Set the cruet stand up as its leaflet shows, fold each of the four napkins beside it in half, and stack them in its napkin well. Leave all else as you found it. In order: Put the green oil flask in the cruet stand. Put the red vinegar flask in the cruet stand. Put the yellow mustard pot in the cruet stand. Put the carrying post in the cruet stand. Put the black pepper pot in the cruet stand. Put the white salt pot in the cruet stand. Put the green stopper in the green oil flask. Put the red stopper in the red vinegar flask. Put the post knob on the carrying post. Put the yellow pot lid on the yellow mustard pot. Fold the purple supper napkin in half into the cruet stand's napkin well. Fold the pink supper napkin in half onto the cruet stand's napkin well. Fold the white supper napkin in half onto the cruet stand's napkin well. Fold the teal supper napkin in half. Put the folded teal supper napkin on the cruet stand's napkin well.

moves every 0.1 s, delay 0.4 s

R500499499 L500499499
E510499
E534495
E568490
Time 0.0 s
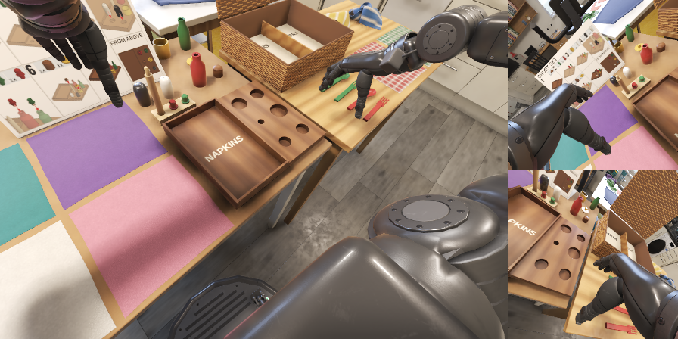C557 R563584361500600500442500582096t515488623i521606624m504606625r487607622l472604602e618511280 L445562333500600500558500419096t515512623i521394624m504394625r487393622l472396602e404532257 E464549

E600486
E621483
R499498499 E625482
E611484
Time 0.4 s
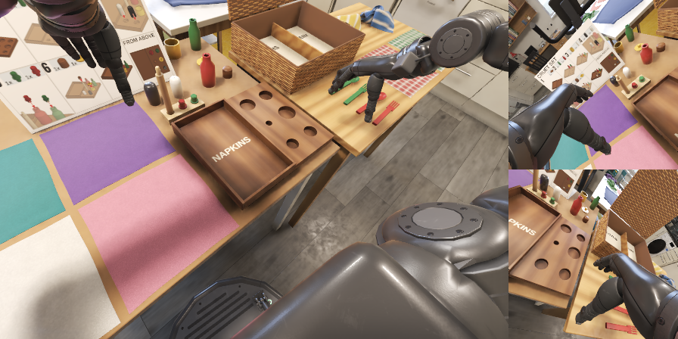C557 R572584356500600500448500585096t515488623i521606624m504606625r487607622l472604602e622512272 L452562337500600500552500415096t515512623i521394624m504394625r487393622l472396602e406532264 E468549

E581488
hold
hold
hold
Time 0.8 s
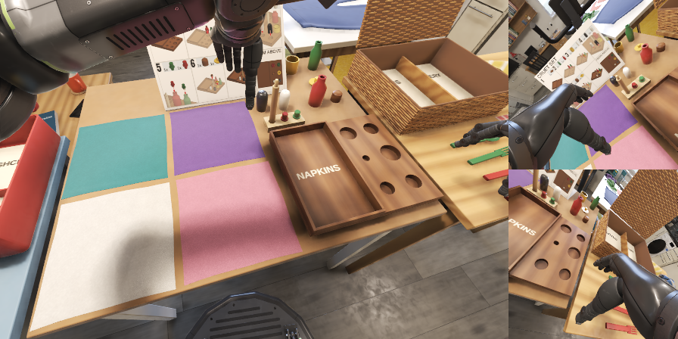C555 R621585309500600500493500600096t515488623i521606624m504606625r487607622l472604602e626512211 L506563346500600500507500400096t515512623i521394624m504394625r487393622l472396602e432533303 E496545

hold
hold
hold
hold
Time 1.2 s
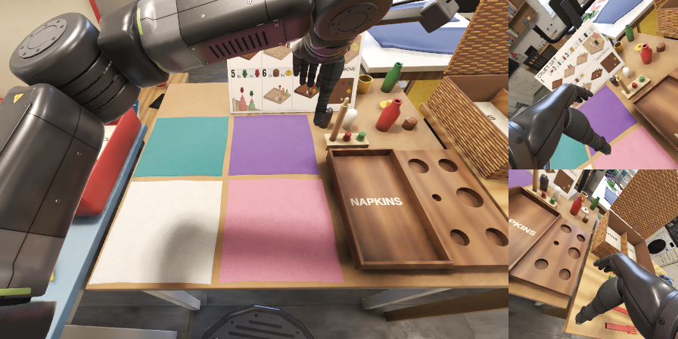C553 R635586281500600500514500599096t515488623i521606624m504606625r487607622l472604602e619513184 L530563342500600500486500401096t515512623i521394624m504394625r487393622l472396602e448533315 E508543

R499497499 L498496499
R498491499e503501495 L498490498e504504499
R498482498501500500500e506497493 L498482498501500500500e506503497
R499475498e507492492 L499475497e508498494
R499472498e507489494 L499471498e509493493
R499473500e506487496 L499473499e508491493
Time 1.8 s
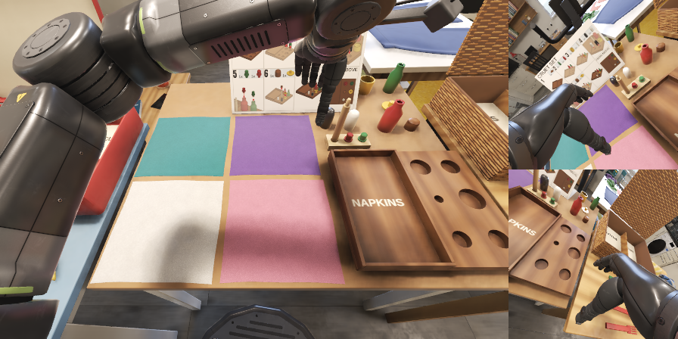C553 R635585281500600500515500599096t515488623i521606624m504606625r487607622l472604602e619513184 L530563342500600500485500401096t515512623i521394624m504394625r487393622l472396602e449533316 E509543

R499476500e505486498 L499477500e506489493
R499480500e505486498 L499481500e505490494
R499480500e505486498 L499481500e505489493
R499480500e505485499 L499481500e505489493
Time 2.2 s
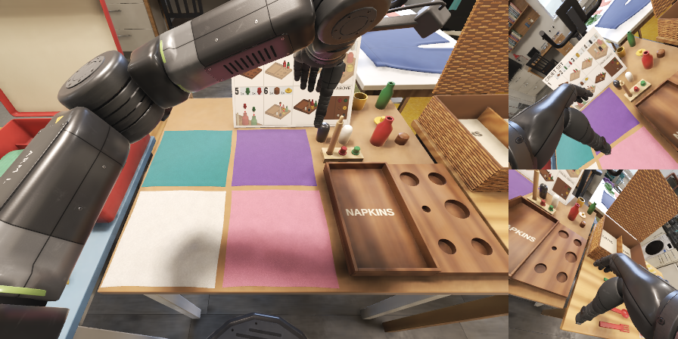C550 R635585286500600501515499599096t515488623i521606624m504606625r487607622l472604602e622520187 L531562347500600501485501401096t515512623i521394624m504394625r487393622l472396602e452543320 E509543

R499479500e504484499 L499480500e506489493
R499479500e504484500 L499481500e507491494
R499481501e504484500 L499483501e508494493
R499487501e505486502 L499488501e508499493
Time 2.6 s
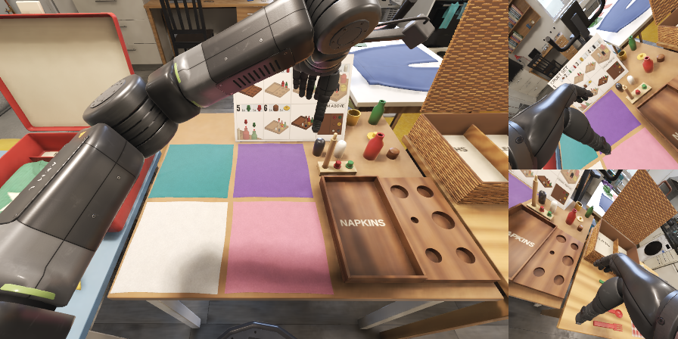C548 R636587291500600501515499599096t515488623i521606624m504606625r487607622l472604602e625524190 L532564352500600500485500401096t515512623i521394624m504394625r487393622l472396602e455548322 E509543

R499495501 L499496501499500500500e507506495
R498499500499500500500
R498500500499500500500
hold
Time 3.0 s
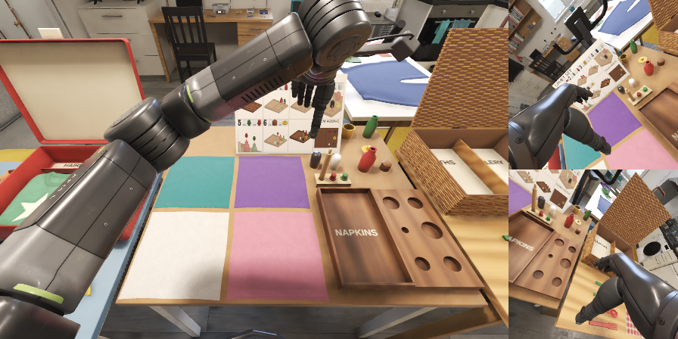C546 R637589295500600501515499599096t515488623i521606624m504606625r487607622l472604602e627528195 L532566357500600501485501401096t515512623i521394624m504394625r487393622l472396602e458554323 E509543

hold
B501500501
B508498508
R499499500 B520495521
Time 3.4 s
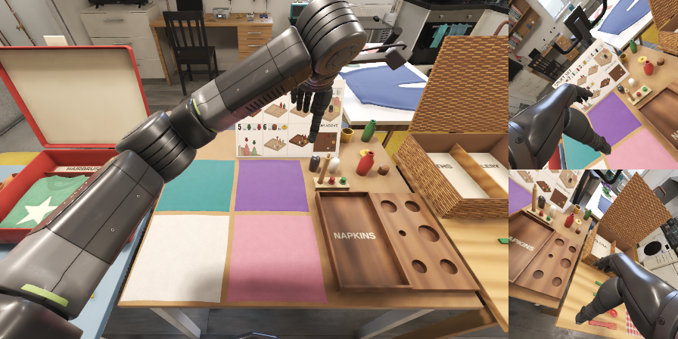C545 R637591296500600500515500599096t515488623i521606624m504606625r487607622l472604602e628528196 L532569358500600499485499401096t515512623i521394624m504394625r487393622l472396602e460558323 E509543

B534491536
B546489548
B554487556
B559487561
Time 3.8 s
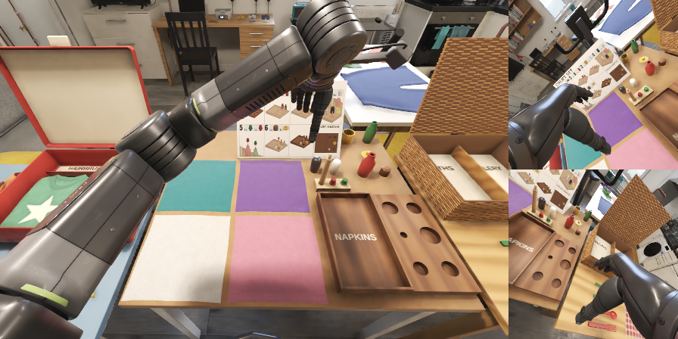C545 R637590297500600501515499599096t515488623i521606624m504606625r487607622l472604602e628528196 L533568358500600500485500401096t515512623i521394624m504394625r487393622l472396602e461558324 E509543

B559487561
B556488558
B549489552
B538491541
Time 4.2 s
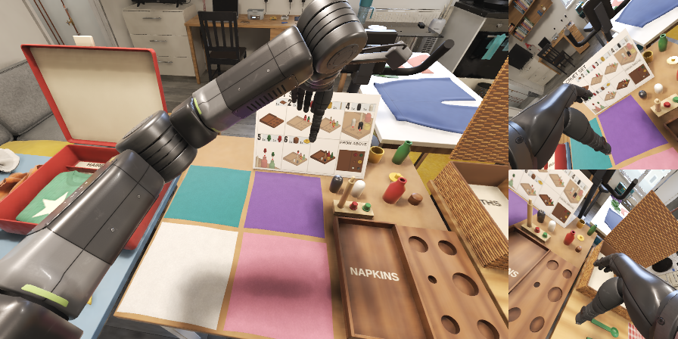C545 R637591297499600500515500599096t515488623i521606624m504606625r487607622l472604602e626528191 L533569358499600500485499401096t515512623i521394624m504394625r487393622l472396602e460558321 E509543

B526494527
B513497513
hold
hold
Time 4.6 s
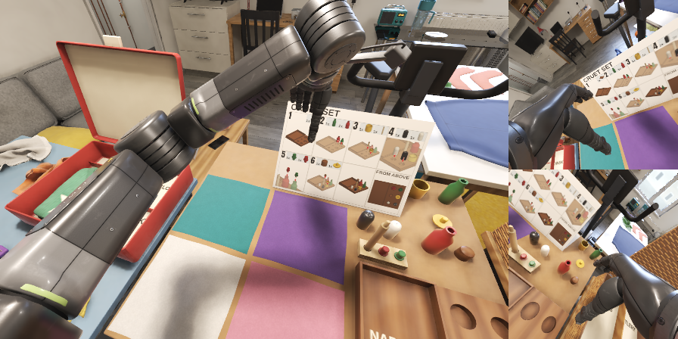C546 R637591296500600499515501599096t515488623i521606624m504606625r487607622l472604602e626527190 L532569357500600499485499401096t515512623i521394624m504394625r487393622l472396602e459558320 E509543

hold
hold
hold
hold
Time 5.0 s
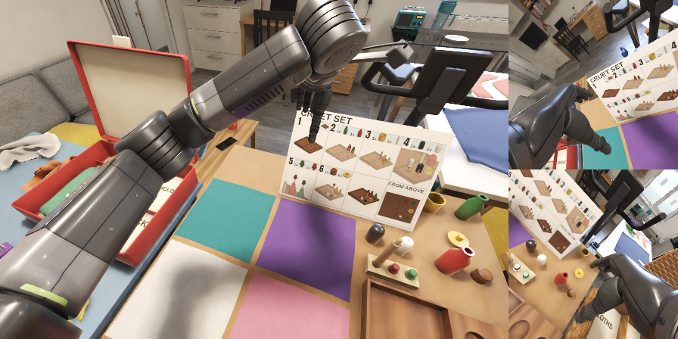C546 R637590295500600500515500599096t515488623i521606624m504606625r487607622l472604602e627527194 L532568357500600500485500401096t515512623i521394624m504394625r487393622l472396602e459558322 E509543

hold
hold
hold
hold
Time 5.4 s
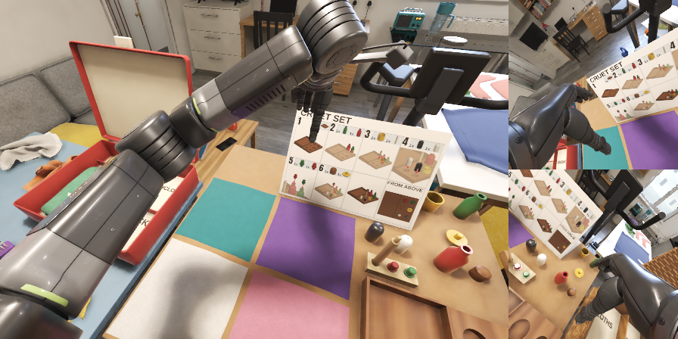C546 R637591296500600500515500599096t515488623i521606624m504606625r487607622l472604602e628528196 L532568358500600500485499401096t515512623i521394624m504394625r487393622l472396602e460558322 E509543

E495501
E476504
E445509
E409514
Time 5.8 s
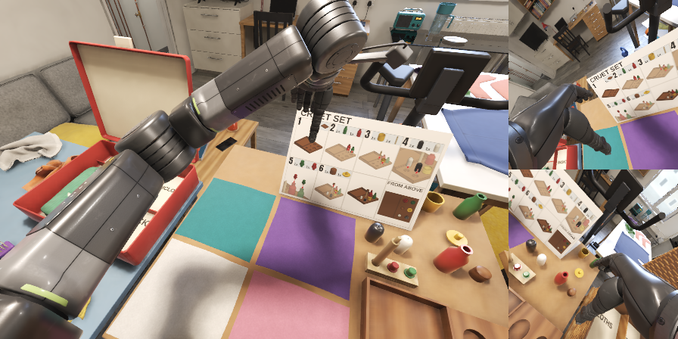C545 R637590296500600500515500599096t515488623i521606624m504606625r487607622l472604602e628528196 L532568358500600500485500401096t515512623i521394624m504394625r487393622l472396602e460558323 E509543

E381519
E364522
E363522
E377519
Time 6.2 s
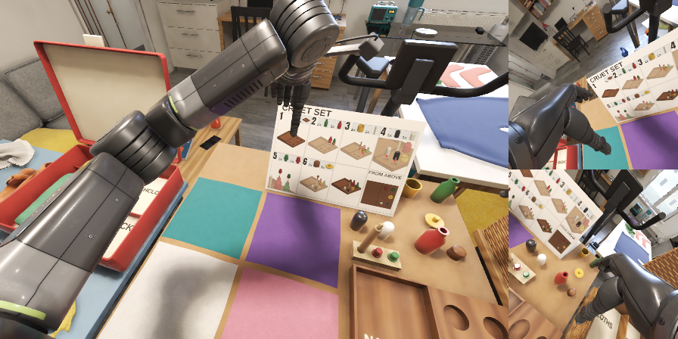C547 R628590313500600500502500600096t515488623i521606624m504606625r487607622l472604602e631527212 L516568361500600500498500400096t515512623i521394624m504394625r487393622l472396602e449557317 E501544

E404515
E440509
hold
hold
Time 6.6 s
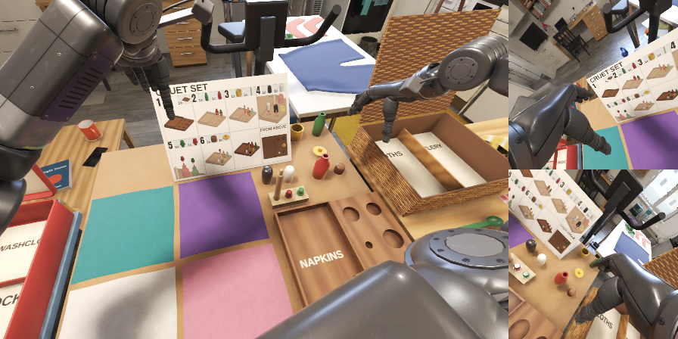C551 R566589368500600500450500586096t515488623i521606624m504606625r487607622l472604602e622526284 L446566351500600499550500414096t515512623i521394624m504394625r487393622l472396602e412556278 E470549

hold
hold
hold
hold
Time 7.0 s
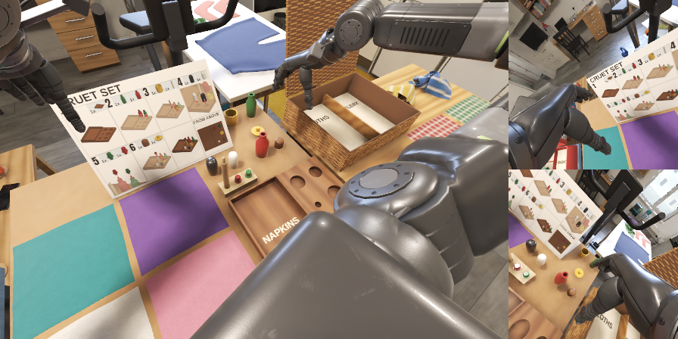C553 R528588381500600500429500570096t515488623i521606624m504606625r487607622l472604602e604525315 L417566333500600499571500430096t515512623i521394624m504394625r487393622l472396602e403555254 E454551

hold
Rr500499500
Ri501500500m501500500r500480501l501492504
Ri502500500m502500500r501448487l503463506
Rr502437457l507439486
Ri502500500r502456447l507445457
Rr502484459l505472452
Rr501498486l501496471
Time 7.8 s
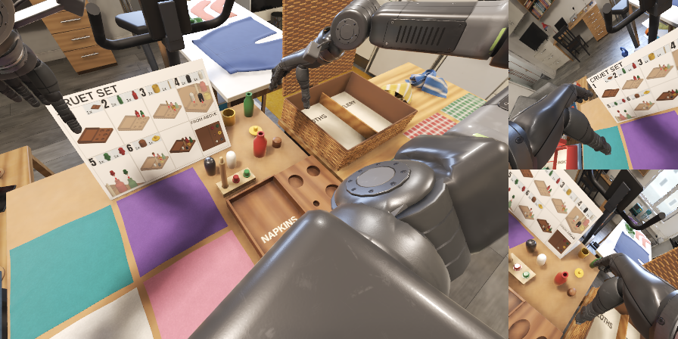C553 R527588382500600500428500570096t515488623i521606624m504606625r487602622l472603603e604525316 L416566332500600499572500430096t515512623i521394624m504394625r487393622l472396602e403555253 E454552

Rr500500498l500501493
R499499500t500502501i500494501m500497500r500501497l500500497
R496502506500501500500t500508501i500489501m500492500l500500498
R492506513500503500500t500511501i500486501m500488500
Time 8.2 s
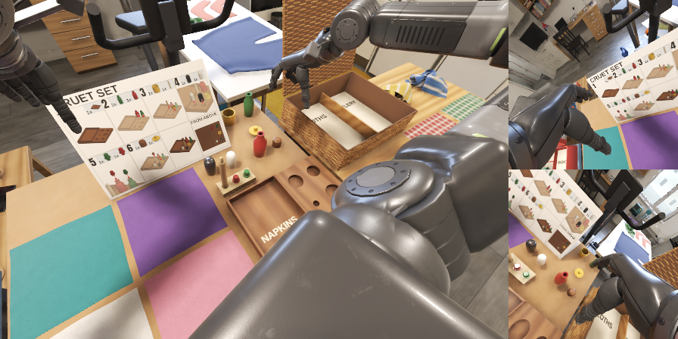C553 R527588382500600500428500570096t515488623i524605624m506606625r490540572l480538570e604525316 L416566332500600499572500430096t515512623i521394624m504394625r487393622l472396602e403555253 E454552

R488510521500504500500t500512501i500489500m500488500r500500499
R486512526500505500500t500510500i500496500m500489500
R483514531500506500500t500505500i500497500m500495500
R482516534501507500500t500501500i500499500m500499500
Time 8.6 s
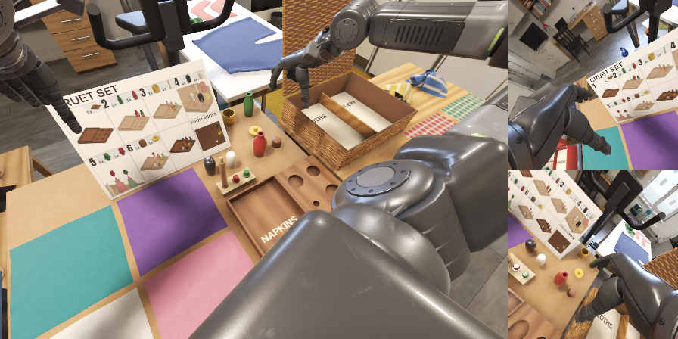C553 R527588383500600500429500570095t515490624i524599625m506603625r490540567l479539560e603526317 L416566332500600499572500430096t515512623i521394624m504394625r487393622l472396602e402555253 E454552

R481517535501507500500t500508500i500495500m500497500r500500499l500500499
R481516535501507499500t500502500i500499500m501499500r500499500l501500500
R481516535501507499500t500507500i500498500m500496500r500500499l500500499
R481516535501507500500t500498500i500502500m501500500r500500501l500500501
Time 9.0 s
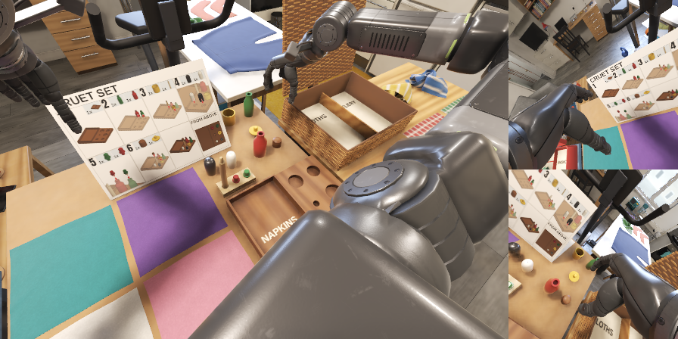C553 R521594393500600499434500575071t515503624i524590626m506590625r490540566l479539560e598535327 L416566332500600499572500430096t515512623i521394624m504394625r487393622l472396602e403555253 E454552

R481515536501507500500
R481515536501507500500m500501500
R482516535501507500500
R483518533501507499500
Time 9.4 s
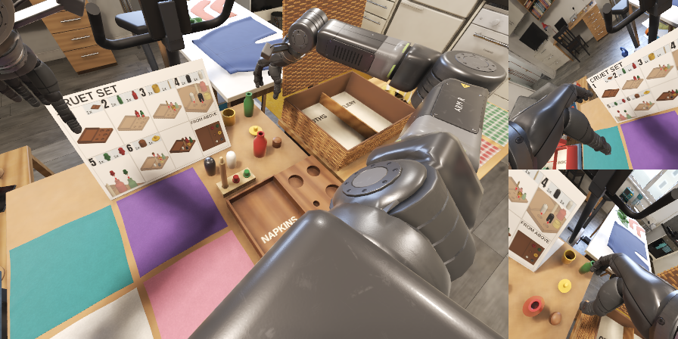C553 R514601409500600499442501581065t515507624i524587626m506588625r490540566l479539559e588555339 L416566332500600499572500430096t515512623i521394624m504394625r487393622l472396602e403555253 E454552

R485520529502506499500
R487520523502504500500
R491518518501503500500
R494514512
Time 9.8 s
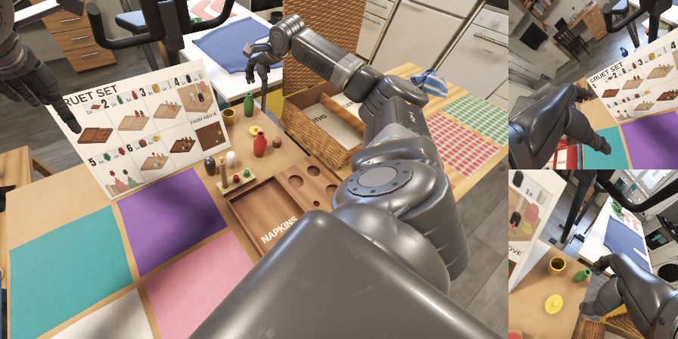C553 R506609424499600499450501587067t515506625i524588626m506588625r490540567l479539560e571570346 L416566332500600499572500430096t515512623i521394624m504394625r487393622l472396602e403555253 E454552

R497507506
hold
hold
R500498498501500500500
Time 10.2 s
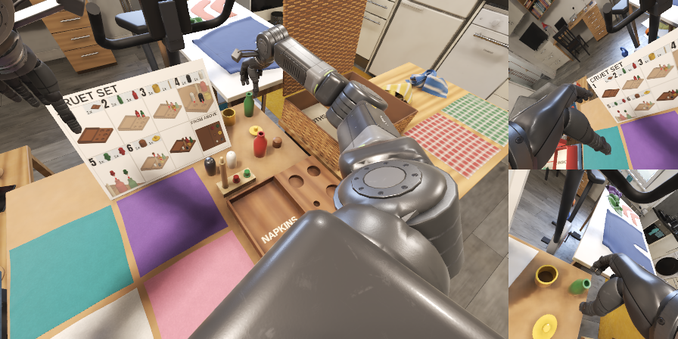C553 R500618434500600499456501590067t515506625i524588626m506588625r490540567l479539560e557575350 L416566332500600499572499430096t515512623i521394624m504394625r487393622l472396602e403555253 E454552

R500498499
R500499499
R500502499
R501507499
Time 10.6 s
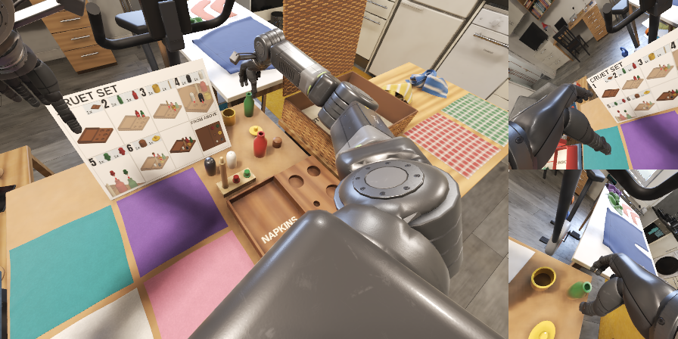C553 R500620436500600499457501590067t515506625i524588626m506588625r490540567l479539560e555576350 L416566332500600499572500430096t515512623i521394624m504394625r487393622l472396602e403555253 E454552

R501513499
R500517499
R500520499
R501520500501501500500t500502500i500498500m500498500e497504499
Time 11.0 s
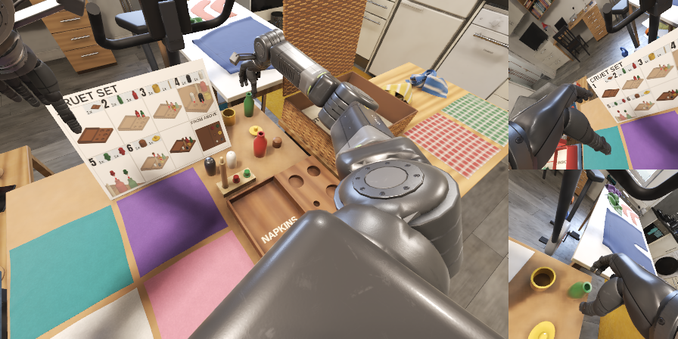C553 R500621437500600500457500590067t515506625i524588626m506588625r490540567l479539560e555576350 L416566332500600499572499430096t515512623i521394624m504394625r487393622l472396602e403555253 E454552

R501519500t500503500i500499500r500500499l500500499
R501518500t500510500i500496500m500495500r500500497l500500498
R501516499t500504500r500500499l501500500
R501511498i500496500
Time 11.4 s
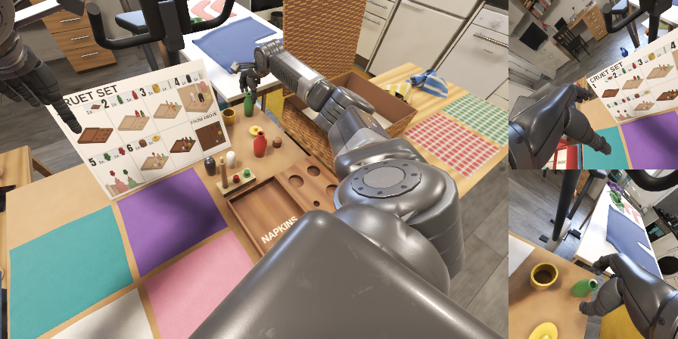C553 R500628437500600500457500590067t515506625i524588626m506588625r490540567l479539560e553579349 L416566332500600499572499430096t515512623i521394624m504394625r487393622l472396602e403555253 E454552

R501504498t500506500i500496500m500496500l501500500
Rt500499500i500499500m500499500r500500501l500500501
Ri500499500
Rt500501500i500497500m500497500
